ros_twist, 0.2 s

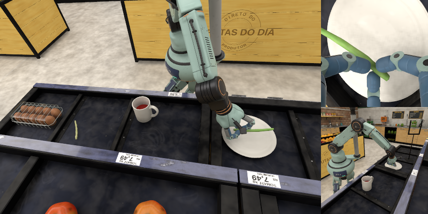R 129 595 47, -41 34 -85, 58 -62 -53, 10, tips 0 -14 131, 11 4 132, -12 5 132. Camera 554 787 657, -30 -59 -74, -83 55 -10

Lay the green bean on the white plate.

twist: {linear: {x: 0.007, y: -0.003, z: -0.096}, angular: {x: -0.17, y: -0.05, z: 0.04}}
gripper: {position: 0.000}
thumb: {thumb_x: 0.000, thumb_y: 0.000, thumb_z: 0.000}
index: {index_x: 0.000, index_y: 0.000, index_z: 0.000}
middle: {middle_x: 0.000, middle_y: 0.000, middle_z: 0.000}
